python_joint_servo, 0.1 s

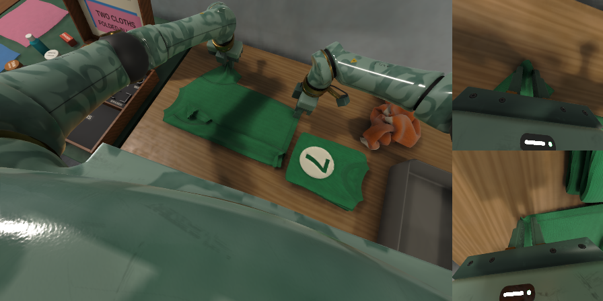R joints 82 14 -104 66 -120 80 -54, 539 -92 14, 1 0 -100, -100 5 -1, 15. L joints 68 18 -69 47 76 -75 47, 660 208 16, 29 -2 -96, -5 -100 0, 21. Torso joints 324. Base. Head 20 69. Camera 123 19 554, 34 13 -93, 34 -94 0
right.servo_j([1.436, 0.251, -1.822, 1.157, -2.095, 1.396, -0.951])
right.gripper.move(0.015)
left.servo_j([1.189, 0.320, -1.202, 0.829, 1.321, -1.308, 0.827])
left.gripper.move(0.021)
torso.move(0.324)
base.move(0.000, 0.000, 0.000)
head.move(0.351, 1.199)

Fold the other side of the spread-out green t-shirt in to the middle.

right.servo_j([1.431, 0.249, -1.824, 1.154, -2.095, 1.395, -0.949])
right.gripper.move(0.011)
left.servo_j([1.191, 0.307, -1.205, 0.805, 1.317, -1.304, 0.818])
left.gripper.move(0.016)
